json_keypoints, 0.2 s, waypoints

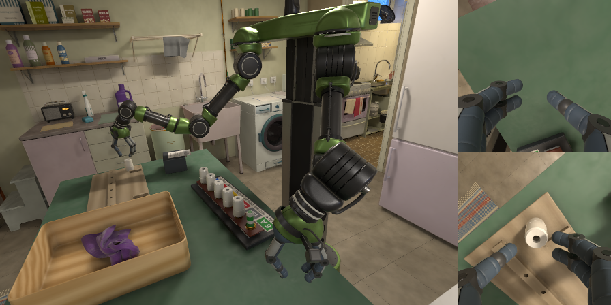R 648 -549 102, -1 0 -100, -70 72 1, 43, tips 0 -31 146, 12 29 146, -12 29 146. L 598 470 114, 0 0 -100, 77 -63 0, 30, tips 0 24 145, 12 -23 147, -12 -23 147. Base. Camera 902 685 529, -55 -74 -38, -78 62 -7
{"right": {"points": [649.1, -549.2, 222.1, 670.4, -571.5, 101.9, 626.4, -526.1, 102.3], "thumb": [0.0, -31.0, 145.7], "index": [11.5, 29.5, 146.2], "middle": [-11.5, 29.0, 146.1]}, "left": {"points": [598.5, 470.3, 233.8, 617.8, 454.4, 113.8, 579.1, 486.1, 113.8], "thumb": [0.0, 24.1, 145.3], "index": [11.5, -23.1, 146.8], "middle": [-11.5, -23.1, 146.8]}, "base": [0.0, 0.0, 0.000]}

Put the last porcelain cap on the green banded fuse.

{"right": {"points": [647.2, -546.6, 206.8, 669.2, -569.7, 86.9, 625.6, -524.6, 86.7], "thumb": [0.0, -30.5, 145.2], "index": [11.5, 29.7, 146.2], "middle": [-11.5, 29.2, 146.1]}, "left": {"points": [598.6, 470.1, 233.9, 617.9, 454.3, 113.9, 579.2, 486.0, 113.9], "thumb": [0.0, 24.4, 146.1], "index": [11.5, -23.4, 146.9], "middle": [-11.5, -23.4, 146.9]}, "base": [0.0, -0.1, 0.000]}
